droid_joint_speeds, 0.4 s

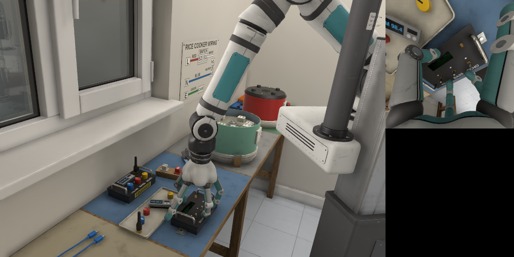R joints -86 45 113 0 22 -145, 88 464 44, 0 -1 -100, -63 -78 0, 73, tips 0 -44 147, 111 -36 131, 26 36 146, -26 36 146, -107 -35 135. Torso joints 729. Base. Camera -634 648 579, 91 -19 -37, -18 -98 7

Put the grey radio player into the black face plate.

[0.01, -0.29, 0.26, 0.00, -0.28, 0.11, 0.66, 0.000, 0.019, -0.001, 0.000, 0.000, 0.000, -0.012, -0.016, -0.001, 0.013, -0.015, -0.001, 0.000, 0.000, 0.000, 0.002, 0.000, 0.000, 0.000]
